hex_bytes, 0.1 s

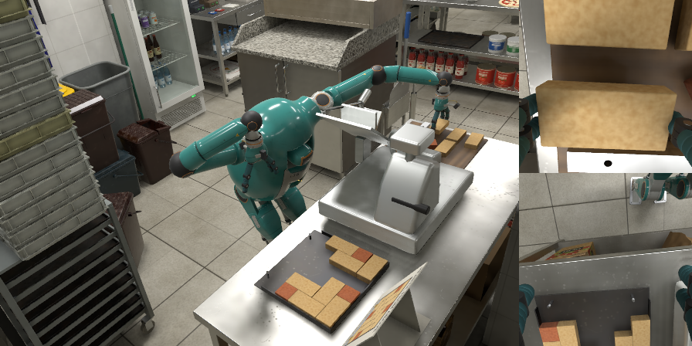R -107 929 1339, 0 100 0, 70 0 71, 126, tips 0 -75 146, 12 74 147, -12 74 147. L 743 1132 1946, 0 100 -1, -67 0 -74, 105, tips 0 61 146, 12 -61 147, -12 -61 147. Base. Camera 1190, -6 56 83, 99 12 0

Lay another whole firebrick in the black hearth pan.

80080080080080080000080080080080080080080080080077785A7938018008B0489800800800800800800800800800800800800
